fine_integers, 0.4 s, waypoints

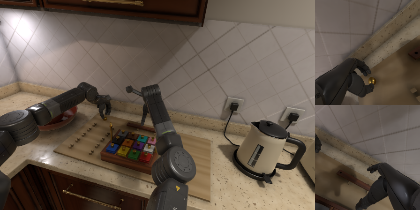R 710 -15 122, 0 17 -99, 100 -1 0, 96, tips 15 -12 123, 23 104 125, 7 105 125, -10 40 66, -22 39 60. L 747 254 46, 0 0 -100, -100 1 0, 29, tips 15 -25 124, 24 -69 126, 6 -69 125, -10 -40 66, -21 -39 60. Base. Camera 46 -227 588, 85 20 -49, 28 -96 8
70961,-1543,12157,-21416,-21216,-1852,9600,1467,-1169,12314,2334,10420,12481,659,10460,12523,-986,4045,6576,-2171,3891,5964,74747,25431,4611,22130,-22244,-17,2942,1507,-2458,12422,2364,-6890,12550,633,-6911,12546,-962,-4032,6597,-2142,-3922,5956,0,0,0

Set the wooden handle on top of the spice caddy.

71930,-1491,10643,-21415,-21217,-1838,6447,1466,768,12453,2375,8417,12568,653,8311,12525,-988,4005,6519,-2153,3893,5975,74753,25440,4598,22129,-22241,-23,2932,1521,-2448,12423,2363,-6906,12554,632,-6890,12501,-969,-3966,6597,-2136,-3924,6016,4,-3,-1
